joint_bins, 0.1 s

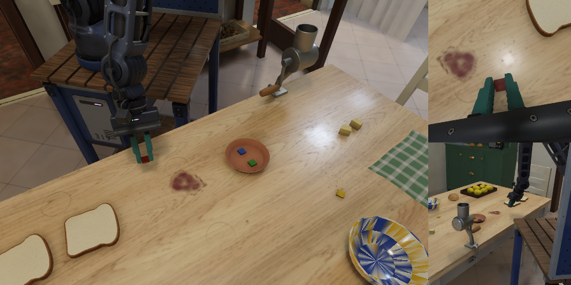R joints -76 33 -41 142 -39 -21 -123, 556 240 66, 41 22 -89, 48 -88 0, 19. Camera 939 499 604, -65 -13 -75, -21 98 2

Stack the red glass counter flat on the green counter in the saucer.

123 128 132 123 129 134 130 25
